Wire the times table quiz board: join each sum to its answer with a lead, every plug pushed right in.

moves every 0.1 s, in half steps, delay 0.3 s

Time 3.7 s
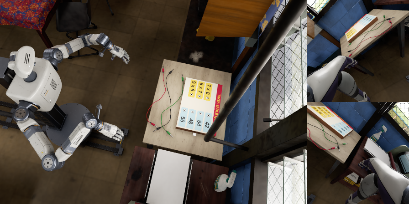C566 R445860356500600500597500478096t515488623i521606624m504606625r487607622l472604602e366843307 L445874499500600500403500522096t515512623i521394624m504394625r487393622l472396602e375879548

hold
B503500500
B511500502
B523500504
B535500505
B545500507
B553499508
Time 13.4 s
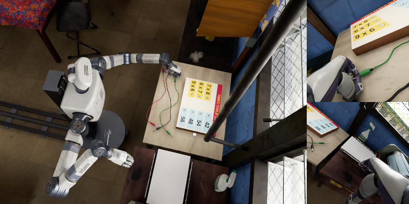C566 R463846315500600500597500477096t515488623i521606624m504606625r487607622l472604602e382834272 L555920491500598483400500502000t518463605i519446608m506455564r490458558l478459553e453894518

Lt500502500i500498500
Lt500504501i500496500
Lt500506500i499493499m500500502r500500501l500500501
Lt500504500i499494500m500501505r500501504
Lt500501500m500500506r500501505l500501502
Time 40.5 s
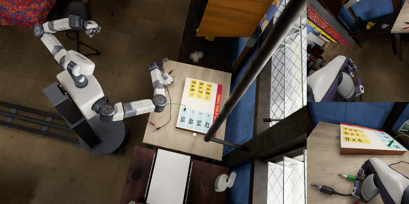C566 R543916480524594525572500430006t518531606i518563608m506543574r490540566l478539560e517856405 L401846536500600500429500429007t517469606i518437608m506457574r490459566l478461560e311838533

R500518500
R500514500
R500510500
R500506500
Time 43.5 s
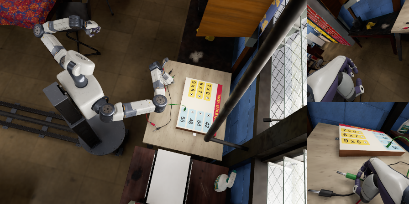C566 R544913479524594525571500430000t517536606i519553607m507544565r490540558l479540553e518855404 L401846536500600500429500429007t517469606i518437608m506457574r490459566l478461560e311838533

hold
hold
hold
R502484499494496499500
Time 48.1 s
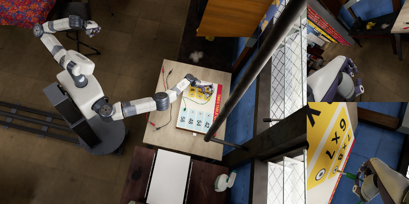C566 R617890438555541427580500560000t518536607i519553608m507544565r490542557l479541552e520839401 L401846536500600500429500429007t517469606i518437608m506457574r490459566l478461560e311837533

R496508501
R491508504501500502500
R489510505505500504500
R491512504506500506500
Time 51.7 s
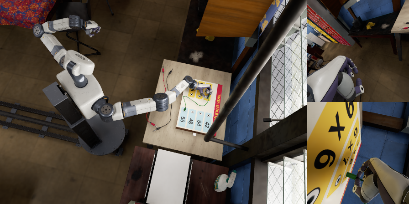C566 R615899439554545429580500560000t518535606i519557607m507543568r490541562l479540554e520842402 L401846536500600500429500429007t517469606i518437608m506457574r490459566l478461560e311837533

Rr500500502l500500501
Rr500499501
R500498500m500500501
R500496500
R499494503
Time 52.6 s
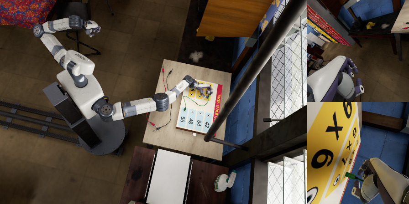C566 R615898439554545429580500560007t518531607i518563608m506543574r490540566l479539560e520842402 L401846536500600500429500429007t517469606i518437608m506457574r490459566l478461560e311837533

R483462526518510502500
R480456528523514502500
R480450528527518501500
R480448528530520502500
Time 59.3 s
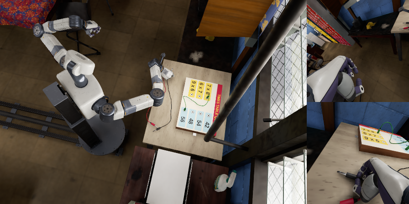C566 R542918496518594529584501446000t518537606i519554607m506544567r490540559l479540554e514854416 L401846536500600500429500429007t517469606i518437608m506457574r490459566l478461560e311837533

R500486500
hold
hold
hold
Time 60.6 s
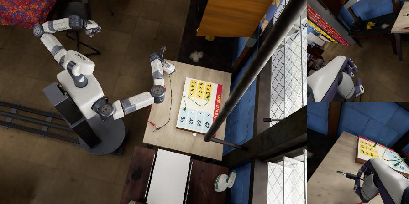C566 R545899494516597515589492456000t518536606i519554608m506544564r490542558l479541553e515842416 L401846536500600500429500429007t517469606i518437608m506457574r490459566l478461560e311837533

R544452466467480498500t501504498i501496498m500500501
R543454464466480499500i501497499
R543456464466480499500i501496498
R548464461467480498500i500497498
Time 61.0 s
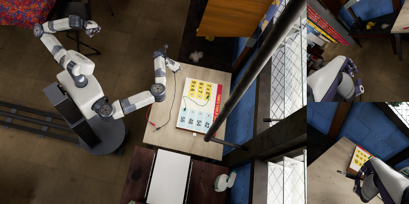C566 R552887487517598495594482472000t518536606i519554608m506544564r490542558l479541553e516833414 L401846536500600500429500429007t517469606i518437608m506457574r490459566l478461560e311837533

R552472458467480498500i500496498
R553484453467480498500
R554492452468480499500
R558498450467480498500t500505498m500500499r499501499
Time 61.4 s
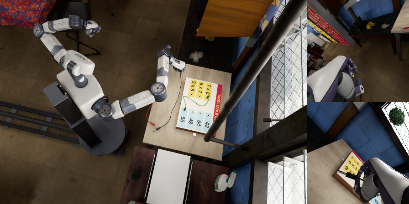C566 R561878479520595475597477490000t518536606i519554608m506544565r490542558l479541553e516827411 L401846536500600500429500429007t517469606i518437608m506457574r490459566l478461560e311837533

R558500450467480498500t500504498
R558502450467480498500t500505498l500501499
R559502448467480498500m500500499r500500499
R558502450467480498500
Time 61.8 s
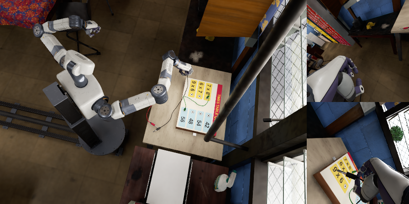C566 R573876469525587457597476509000t518536606i519553608m506544565r490542558l479541553e517825407 L401846536500600500429500429007t517469606i518437608m506457574r490459566l478461560e311837533

R557504448467480498500t501506497i501495497r500500499
R557506448468478499500t501505498m500501499l500500499
R553508450468478499500t501506497
R548514456467480498500t500505498
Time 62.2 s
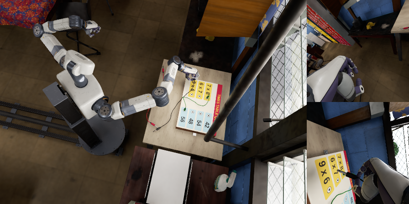C566 R585876458533575443594479527000t518537606i519554608m506544564r490543557l478542552e519824402 L401846536500600500429500429007t517469606i518437608m506457574r490459566l478461560e311837533

R539524464467480498500
R528536474469480497500
R521542481472482497500t500504498i500497498m500499501l501500501
R513544487476484499500r500500501
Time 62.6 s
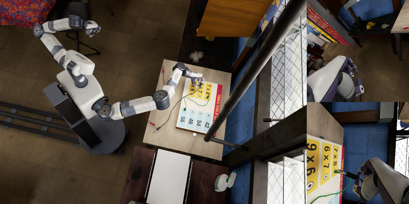C566 R596877448543560433589487544000t518537606i519553608m506545563r490543556l478542551e520825397 L401846536500600500429500429007t517469606i518437608m506457574r490459566l478461560e311837533

R507540493480488499500i501496498m500499502l501499501
R502530496487492499500
R500522500493494500500
R500512500
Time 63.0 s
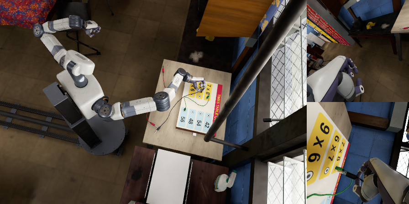C566 R601884443552545428582496557000t518537606i519554608m507545564r490543557l478542551e520828397 L401846536500600500429500429007t517469606i518437608m506457574r490459566l478461560e311837533

hold
hold
hold
R500504500
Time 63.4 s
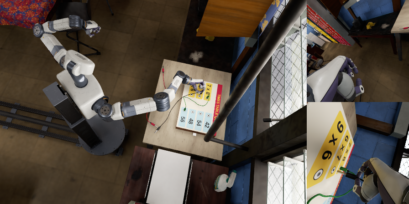C566 R601889443556541427579500561000t518537606i519554608m506544565r490543557l479541552e521831397 L401846536500600500429500429007t517469606i518437608m506457574r490459566l478461560e311837533

R501508497
R501510497
R502508499
R500508500
R498508501
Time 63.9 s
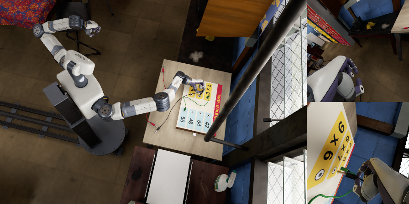C566 R601889443555541428579500561000t518537606i519554608m506544565r490543557l479541552e521831397 L401846536500600500429500429007t517469606i518437608m506457574r490459566l478461560e311837533

R500508500
R500510500
R497510499
R493510500502500503500
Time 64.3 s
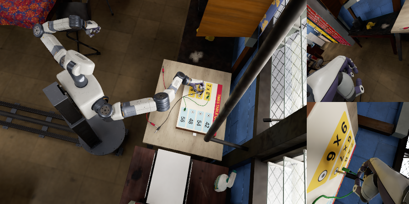C566 R601891442555541428580500561000t518537606i519554608m506544565r490543557l479541552e521832398 L401846536500600500429500429007t517469606i518437608m506457574r490459566l478461560e311837533

R492512498505500504500
R493516497506500506500
R497518499
R500520500502500503500l500500501
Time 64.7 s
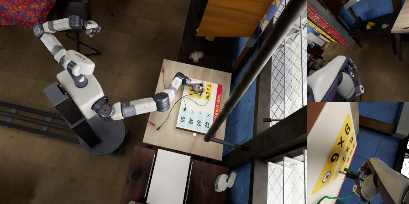C566 R601893442555542428580500561000t518537606i519554608m506544565r490543557l479541552e521833398 L401846536500600500429500429007t517469606i518437608m506457574r490459566l478461560e311837533

R500522500t501505498i501495498m500500499l500501500
R500518500i501494497r500500499
Rt501506497m500501498l500501499
Rt501507497i501493496
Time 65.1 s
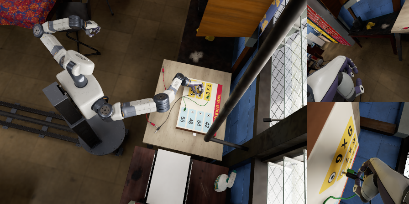C566 R600896442554545429580500561000t517537606i519554608m506544565r490543557l479541552e521834397 L401846536500600500429500429007t517469606i518437608m506457574r490459566l478461560e311837533

Rt501508496i501492496r500501499
hold
hold
R501520497
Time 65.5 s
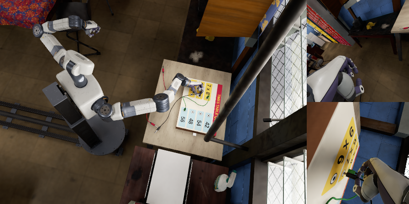C566 R600897442554545429580499561000t517537606i519554608m506545563r490542557l478542551e521834397 L401846536500600500429500429007t517469606i518437608m506457574r490459566l478461560e311837533

R501528497
R499536498
R500532500
R500524500
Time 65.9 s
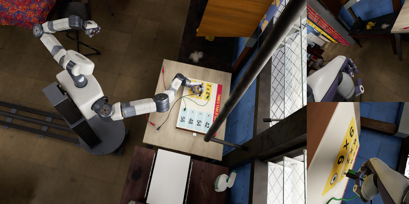C566 R600897442554545429580499561000t517538606i519554608m506545563r490543556l478542551e521834397 L401846536500600500429500429007t517469606i518437608m506457574r490459566l478461560e311837533

R500526500
R500524500
R500520500
R500512500
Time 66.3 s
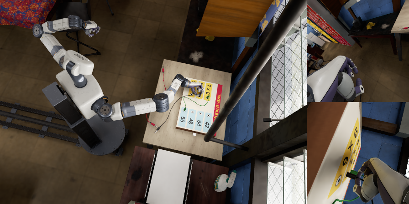C566 R600899442554545429580499560000t517538606i519554608m506545563r490543556l478542551e521836398 L400846536501600500429500429007t517469606i518437608m506457574r490459566l478461560e311837533

R500502500
hold
R500502500
hold
hold
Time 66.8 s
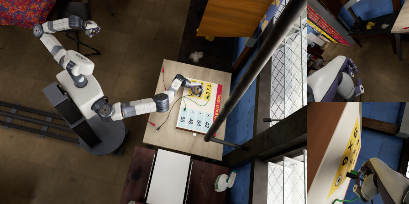C566 R600899442554546429580500561000t517538606i519554608m506545563r490543556l478542551e521836398 L401847536500600500429500429007t517469606i518437608m506457574r490459566l478461560e311837533

hold
Rt501507497i501494496m500500501
R500500500t501502499i501500498m500501503r500499502l500499501
Rt500496500i499506499m500497507r500499505l501498504
Rt500494502i499508500m500498510r500498506l501498505
Rt500493502i499508501m500498506
Rt500496500i499504501m500499503
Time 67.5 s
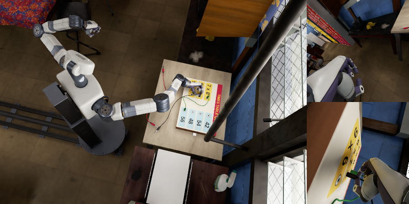C566 R600899442554545429580500561000t517537606i519554608m507545564r490543557l478542551e521835398 L401846536500600500429500429007t517469606i518437608m506457574r490459566l478461560e311837533

Rt500499499i500501500m500501502r500500502l500500502
Rr500500502
Rr500500502l500500502
R500498500r500500502
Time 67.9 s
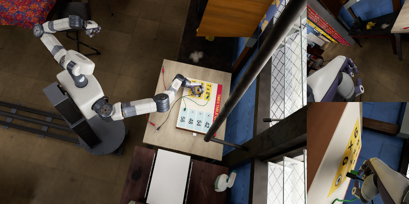C566 R600899442554545429580500561007t517531607i518563608m507542573r490541563l479540556e521835398 L401846536500600500429500429007t517469606i518437608m506457574r490459566l478461560e311837533

Rr500499501
R498496501r500499501l500499501
R498494504503500501500
R494488509
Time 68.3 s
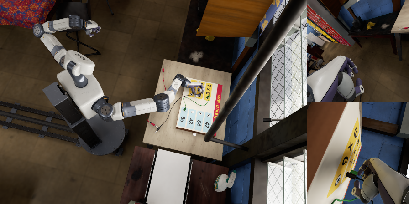C566 R600899442554545429580500561007t517531606i518563608m507544574r490541565l478540559e521835398 L401846536500600500429500429007t517469606i518437608m506457574r490459566l478461560e311837533

R490480514507502503500l501500500
R483472521511506505500
R481462525516508506500
R478452529523508506500
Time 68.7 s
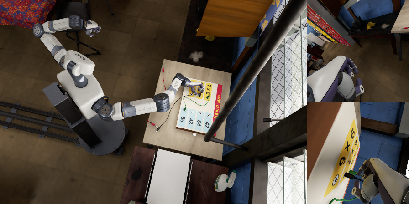C566 R599897443554546430580500561007t517531606i518563608m507544574r490540566l478539559e521834397 L401846536500600500429500429007t517469606i518437608m506457574r490459566l478461560e311837533

R478446529527510508500
R475442531534514511500
R470452534535514513500
R462466537535514513500
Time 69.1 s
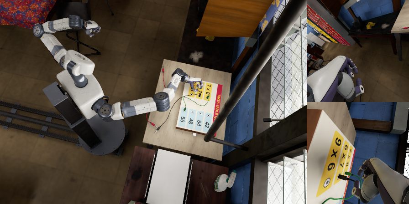C566 R595890449548558434583495556007t517531606i518563608m507544574r490540566l479539559e521830397 L401846536500600500429500429007t517469606i518437608m506457574r490459566l478461560e311837533

R451486542535514513500
R443504548537514512500
R435518553537514512500
R430526554535514513500
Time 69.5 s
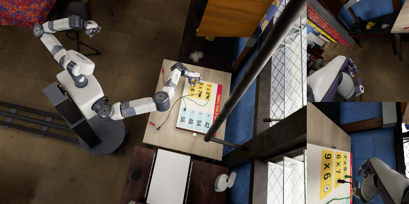C566 R588882456537576446588490546007t517531606i518563608m507544574r490540566l479539559e520825396 L401846536500600500429500429007t517469606i518437608m506457574r490459566l478461560e311837533

R428528555535514513500
R429530552535514513500
R429528552535514513500e502526506
R429528552537514512500
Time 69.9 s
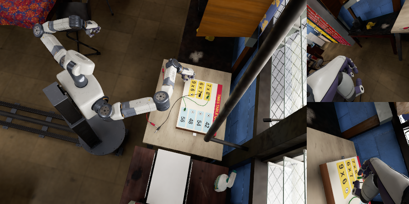C566 R574886467525590464593488535007t517531606i518563608m507544574r490540566l479539559e520826396 L401846536500600500429500429007t517469606i518437608m506457574r490459566l478461560e311837533

R430530554537514512500
R429530552535514513500
R429530552535514513500
R429530552535514513500
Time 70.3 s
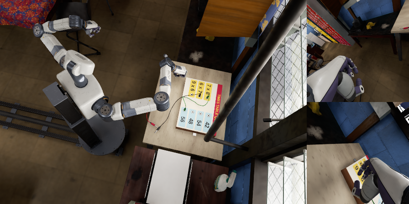C566 R560892479515598485597488522007t517531606i518563608m507544574r490540566l479539559e520831398 L401846536500600500429500429007t517469606i518437608m506457574r490459566l478461560e311837533

R434534549534514511500
R438536544531512511500
R445544537528510510500
R453548531524508508500
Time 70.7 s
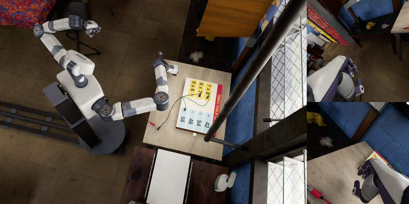C566 R545898490507599508599493510007t517531606i518563608m507544574r490540566l479539559e520836401 L401846536500600500429500429007t517469606i518437608m506457574r490459566l478461560e311837533

R462550526519508507500
R467550519515506504500
R476544514512504504500
R481536508509504503500
